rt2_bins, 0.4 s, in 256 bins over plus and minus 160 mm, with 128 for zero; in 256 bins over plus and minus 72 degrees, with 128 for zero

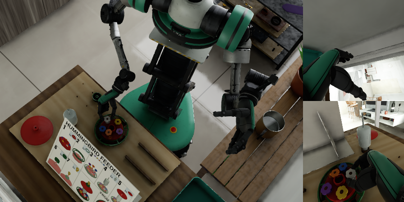R 450 -136 81, 60 42 -69, 57 -82 0, 15, tips 15 26 124, 16 66 125, 7 45 62, -10 42 56, -22 41 51. L 529 322 673, 83 -55 10, -55 -78 31, 96, tips 15 12 123, 21 -106 124, 4 -106 125, -13 -107 122, -28 -104 102. Base. Camera 1011 224 1628, -43 -13 -89, -47 88 10

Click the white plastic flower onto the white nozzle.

0 128 128 120 128 129 128 255 128 128 128 128 128 128 128 128 128 128 128 128 128 128 128 128 128 128 128 128 128 0 128 128 128 128 128 128 128 128 128 128 128 128 128 128 128 128 128 128
